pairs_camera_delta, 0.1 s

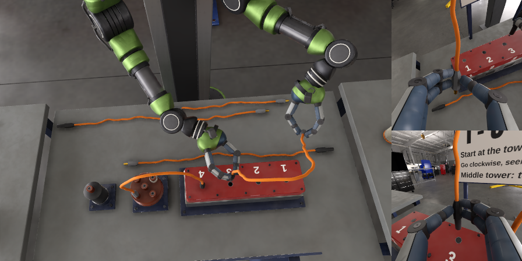R 103 123 850, 48 83 -28, -87 44 -21, 10, tips 0 -13 144, 12 14 146, -12 14 146. L 321 2 870, -1 96 29, -90 -14 41, 10, tips 0 13 143, 12 -14 145, -12 -14 145. Base. Camera 1040, -3 -41 -91

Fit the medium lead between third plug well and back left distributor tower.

R: position x=+1 y=+5 z=+12 rotation rx=+0.0 ry=+0.0 rz=+0.0 grip=-10 thumb thumb_x=+0 thumb_y=+26 thumb_z=-15 index index_x=+0 index_y=-23 index_z=-12 middle middle_x=+0 middle_y=-24 middle_z=-12 | L: position x=+1 y=+5 z=+12 grip=-10 thumb thumb_x=+0 thumb_y=-21 thumb_z=-10 index index_x=+0 index_y=+21 index_z=-10 middle middle_x=+0 middle_y=+22 middle_z=-11 | base forward=+0 left=+0 turn_left=+0.0
